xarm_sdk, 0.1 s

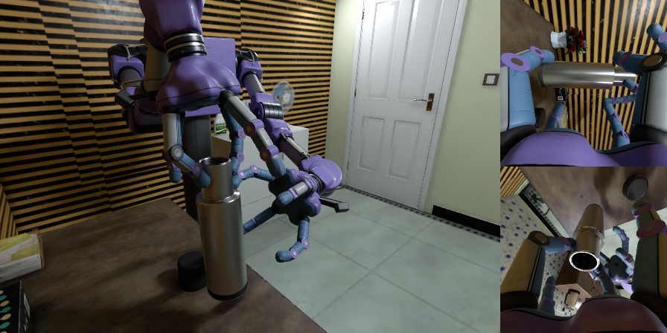R 790 -282 331, 24 9 -97, -34 94 0, 47, tips 0 -33 176, 116 0 177, 1 34 177, -116 0 177. L 783 -195 213, 26 -97 0, 68 18 71, 143, tips 0 81 179, 82 0 179, 0 -82 179, -82 0 179. Camera 1174 -469 485, -79 52 -33, 55 83 -2
right.set_servo_cartesian([790.3, -282.2, 330.8, 179.9, 14.8, -159.9])
right.set_gripper_position(203)
right.move_thumb(0.0, -32.6, 176.0)
right.move_index(116.0, 0.0, 177.2)
right.move_middle(0.7, 33.6, 176.8)
right.move_ring(-115.9, 0.0, 176.9)
left.set_servo_cartesian([782.6, -195.2, 213.2, 90.2, 45.0, 15.2])
left.set_gripper_position(624)
left.move_thumb(0.0, 81.5, 178.7)
left.move_index(82.1, 0.4, 178.7)
left.move_middle(-0.3, -81.6, 178.8)
left.move_ring(-81.8, 0.1, 178.7)

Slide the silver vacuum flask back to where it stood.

right.set_servo_cartesian([767.5, -319.3, 314.0, 180.0, 14.9, -159.9])
right.set_gripper_position(140)
right.move_thumb(0.0, -9.0, 162.7)
right.move_index(115.9, 0.0, 177.3)
right.move_middle(0.3, -3.3, 154.3)
right.move_ring(-116.3, 0.0, 176.7)
left.set_servo_cartesian([782.4, -195.2, 213.5, 90.2, 45.0, 15.2])
left.set_gripper_position(626)
left.move_thumb(0.0, 82.0, 178.9)
left.move_index(82.1, 0.2, 178.6)
left.move_middle(-0.6, -82.5, 178.9)
left.move_ring(-81.5, 0.2, 178.7)
